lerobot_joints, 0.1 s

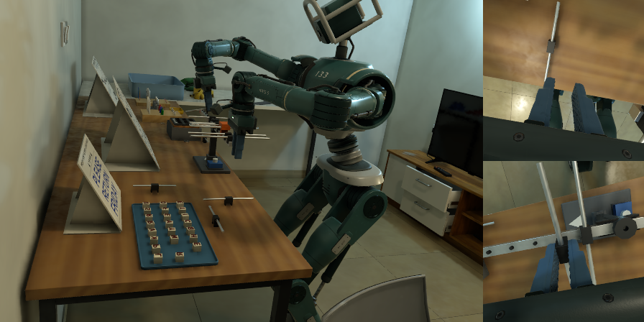R joints 114 53 -108 105 113 -96 -130, 402 -253 211, -21 -1 -98, 0 100 -1, 13. L joints 90 44 -87 114 91 -92 69, 409 154 155, 0 -1 -100, -2 -100 1, 23. Torso joints 351. Base. Camera 798 1304 509, -32 -90 -30, -95 30 11
{"right_j1.pos": 113.9, "right_j2.pos": 53.4, "right_j3.pos": -108.1, "right_j4.pos": 105.4, "right_j5.pos": 112.7, "right_j6.pos": -95.7, "right_j7.pos": -130.1, "right_grip.pos": 12, "left_j1.pos": 90.4, "left_j2.pos": 44.2, "left_j3.pos": -87.4, "left_j4.pos": 113.9, "left_j5.pos": 91.5, "left_j6.pos": -91.9, "left_j7.pos": 68.6, "left_grip.pos": 21, "t1.pos": 351.2, "forward.pos": 0.0, "left.pos": 0.0, "turn_left.pos": 0.0}

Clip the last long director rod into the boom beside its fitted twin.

{"right_j1.pos": 112.7, "right_j2.pos": 55.0, "right_j3.pos": -108.6, "right_j4.pos": 106.3, "right_j5.pos": 111.3, "right_j6.pos": -94.3, "right_j7.pos": -129.9, "right_grip.pos": 0, "left_j1.pos": 90.4, "left_j2.pos": 44.2, "left_j3.pos": -87.4, "left_j4.pos": 113.9, "left_j5.pos": 91.5, "left_j6.pos": -91.8, "left_j7.pos": 68.6, "left_grip.pos": 21, "t1.pos": 351.2, "forward.pos": 0.1, "left.pos": 0.1, "turn_left.pos": 0.0}
